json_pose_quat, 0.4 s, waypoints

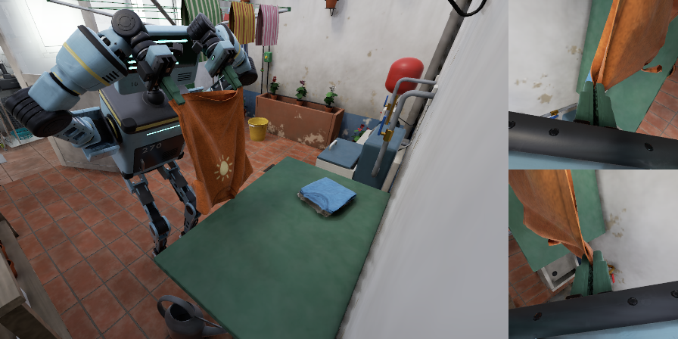R 568 -126 1232, 70 9 -71, 70 9 71, 3. L 538 103 1233, 71 8 -70, -70 -7 -71, 3. Base. Camera 1104 -418 1409, -56 62 -55, 73 69 3
{"right": {"position": [0.568, -0.126, 1.232], "rotation": [0.254, 0.611, 0.693, 0.286], "gripper": 0.003}, "left": {"position": [0.538, 0.103, 1.233], "rotation": [0.286, -0.687, 0.617, -0.257], "gripper": 0.003}, "base": [0.000, 0.000, 0.000]}

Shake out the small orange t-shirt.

{"right": {"position": [0.568, -0.127, 1.232], "rotation": [0.253, 0.611, 0.693, 0.287], "gripper": 0.005}, "left": {"gripper": 0.006}}
